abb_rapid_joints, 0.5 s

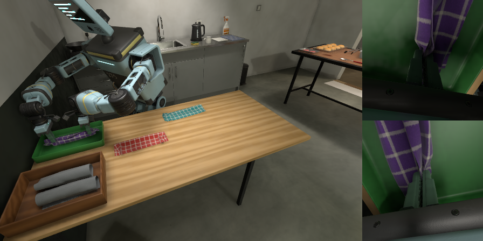R joints 104 5 -92 55 -94 80 -97, 598 -26 39, -2 6 -100, 55 84 4, 3. L joints 103 27 -96 109 -107 82 50, 440 81 36, 6 0 -100, -54 -84 -3, 4. Torso joints 425. Base. Camera 760 1011 681, -65 -49 -59, -58 82 -4
T_ROB_R: MoveAbsJ [103.9,5.4,-92.0,55.4,-94.3,79.5,-96.5], vmax, fine, tool0;
T_ROB_R: g_MoveTo 2.8;
T_ROB_L: MoveAbsJ [102.7,27.4,-96.3,108.6,-107.4,82.1,50.4], vmax, fine, tool0;
T_ROB_L: g_MoveTo 4.4;
Set_torso [425.1];
Set_base [0.0,0.0,0.0];

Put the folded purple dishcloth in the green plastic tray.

T_ROB_R: MoveAbsJ [102.4,0.7,-91.7,47.2,-94.7,76.8,-100.2], vmax, fine, tool0;
T_ROB_R: g_MoveTo 2.1;
T_ROB_L: MoveAbsJ [102.1,28.8,-97.3,106.6,-108.8,81.3,47.5], vmax, fine, tool0;
T_ROB_L: g_MoveTo 0.0;
Set_base [-0.2,0.0,0.0];
